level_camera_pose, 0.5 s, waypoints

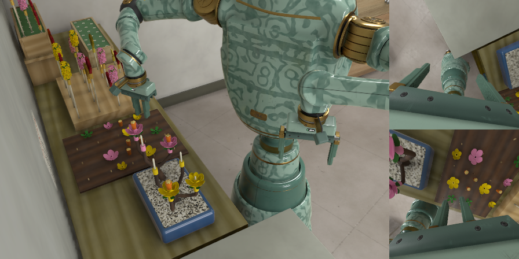R -218 757 1036, 1 100 0, -86 1 51, 26. L 246 688 719, 0 100 0, -97 0 24, 110. Base. Camera 949, -4 63 78, 100 6 0
R446689509501600500414501551026 L561672430500600500403500524110 B500500500

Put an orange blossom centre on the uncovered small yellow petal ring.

R430711521501600500412500548026
